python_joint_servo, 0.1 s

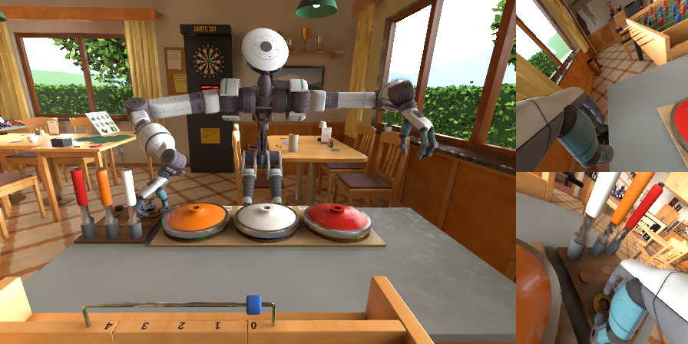R joints 99 75 -100 117 -147 77 -67, 608 -482 18, 0 0 -100, 58 -82 0, 23, tips 24 27 133, 25 87 135, 9 54 86. L joints 113 93 -78 116 66 -68 47, 623 571 302, -1 1 -100, -94 -34 1, 50, tips 22 -23 153, 30 -93 154, 6 -93 154. Torso joints 405. Base. Camera 1563 -43 505, -96 1 -29, 1 100 1
right.servo_j([1.732, 1.317, -1.741, 2.044, -2.559, 1.351, -1.171])
right.gripper.move(0.023)
right.move_thumb(0.024, 0.027, 0.133)
right.move_index(0.025, 0.087, 0.135)
right.move_middle(0.009, 0.054, 0.086)
left.servo_j([1.967, 1.621, -1.367, 2.025, 1.150, -1.189, 0.828])
left.gripper.move(0.050)
left.move_thumb(0.022, -0.023, 0.153)
left.move_index(0.030, -0.093, 0.154)
left.move_middle(0.006, -0.093, 0.154)
torso.move(0.405)
base.move(0.000, 0.000, 0.000)

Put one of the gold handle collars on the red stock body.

right.servo_j([1.740, 1.323, -1.733, 2.055, -2.549, 1.361, -1.181])
right.gripper.move(0.008)
right.move_thumb(0.024, 0.032, 0.132)
right.move_index(0.026, 0.081, 0.133)
right.move_middle(0.009, 0.054, 0.084)
left.move_index(0.030, -0.094, 0.154)
left.move_middle(0.006, -0.094, 0.154)
